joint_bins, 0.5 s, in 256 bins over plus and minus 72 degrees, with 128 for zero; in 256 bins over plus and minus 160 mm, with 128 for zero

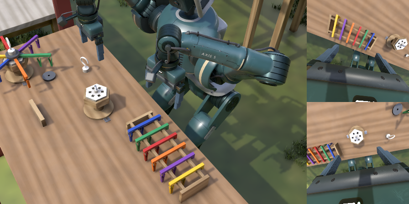R joints 137 19 -105 83 -46 98 -119, 412 -63 1090, 0 0 -100, 0 -100 0, 110. L joints -13 130 48 104 136 -101 51, 346 271 1105, 4 -3 -100, 17 -98 3, 110. Torso joints 250. Base. Camera 809 874 1892, -39 -55 -74, -82 57 1

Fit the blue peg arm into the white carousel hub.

128 128 128 128 128 128 128 255 156 108 98 135 122 127 136 255 129 128 128 128
